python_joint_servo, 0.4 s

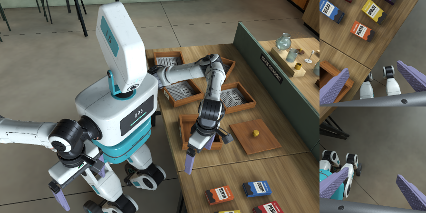R joints 23 134 11 111 -37 105 -157, 249 -363 282, 0 0 -100, 0 -100 0, 128. L joints 125 9 -97 75 123 -98 66, 440 5 206, 0 0 -100, 0 -100 0, 128. Torso joints 217. Base. Camera 648 -543 1029, -42 57 -70, 79 62 4
right.servo_j([0.410, 2.335, 0.185, 1.932, -0.640, 1.830, -2.745])
right.gripper.move(0.128)
left.servo_j([2.175, 0.156, -1.693, 1.311, 2.153, -1.703, 1.157])
left.gripper.move(0.128)
torso.move(0.217)
base.move(0.000, 0.000, 0.000)

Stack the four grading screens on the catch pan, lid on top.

right.servo_j([0.408, 2.336, 0.186, 1.932, -0.640, 1.828, -2.745])
left.servo_j([2.174, 0.157, -1.693, 1.311, 2.153, -1.703, 1.157])
base.move(0.001, 0.000, 0.225)
